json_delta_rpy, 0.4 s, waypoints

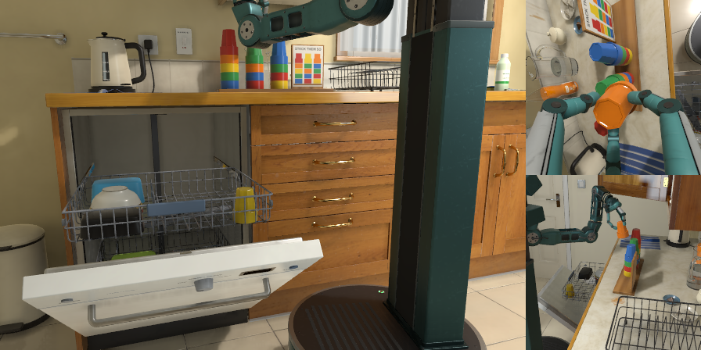R 305 -449 1177, -12 -51 -85, 49 72 -49, 47, tips 0 -31 152, 28 16 152, -28 16 152. Base. Camera 440 983 890, -10 -98 -19, -99 11 -1

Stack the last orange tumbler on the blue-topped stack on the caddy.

{"arm": {"position": {"x": -73.3, "y": -76.5, "z": 33.6}, "rotation": {"roll": 7.9, "pitch": 3.8, "yaw": -6.1}, "grip": 0.22, "thumb": {"thumb_x": 0.0, "thumb_y": 9.6, "thumb_z": -2.7}, "index": {"index_x": -15.0, "index_y": -7.0, "index_z": -6.0}, "middle": {"middle_x": 15.0, "middle_y": -7.0, "middle_z": -6.0}}}
